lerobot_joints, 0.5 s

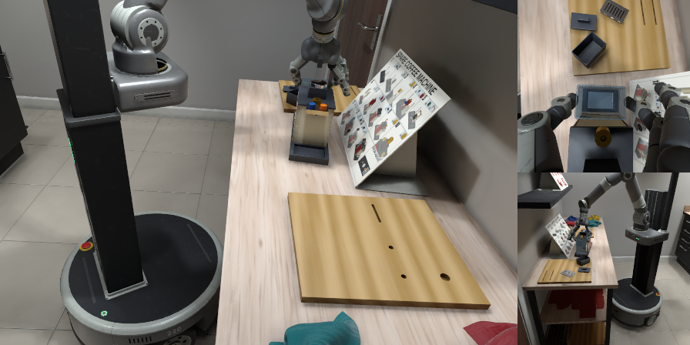R joints -10 28 -47 115 41 66 -53, 562 -145 950, 31 32 -90, 79 -61 6, 78, tips 0 -56 176, 30 95 176, 0 45 178, -30 98 175. Torso joints 717. Base. Camera -188 -994 1329, 46 69 -55, 86 -51 8
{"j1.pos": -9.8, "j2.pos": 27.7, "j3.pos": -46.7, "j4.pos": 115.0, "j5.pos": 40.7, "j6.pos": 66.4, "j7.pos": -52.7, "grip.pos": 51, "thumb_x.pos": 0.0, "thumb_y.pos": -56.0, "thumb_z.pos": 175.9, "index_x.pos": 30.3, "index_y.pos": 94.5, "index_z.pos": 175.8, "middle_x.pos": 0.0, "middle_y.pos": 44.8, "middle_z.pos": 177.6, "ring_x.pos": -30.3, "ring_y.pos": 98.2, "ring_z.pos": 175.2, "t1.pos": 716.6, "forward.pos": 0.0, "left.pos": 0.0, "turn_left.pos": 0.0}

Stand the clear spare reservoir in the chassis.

{"j1.pos": -7.0, "j2.pos": 29.0, "j3.pos": -45.4, "j4.pos": 113.8, "j5.pos": 40.6, "j6.pos": 69.4, "j7.pos": -54.9, "grip.pos": 41, "thumb_x.pos": 0.0, "thumb_y.pos": -33.9, "thumb_z.pos": 172.9, "index_x.pos": 30.3, "index_y.pos": 94.6, "index_z.pos": 175.7, "middle_x.pos": 0.0, "middle_y.pos": 14.5, "middle_z.pos": 170.6, "ring_x.pos": -30.3, "ring_y.pos": 97.9, "ring_z.pos": 175.4, "t1.pos": 716.6, "forward.pos": 0.0, "left.pos": 0.0, "turn_left.pos": 0.0}
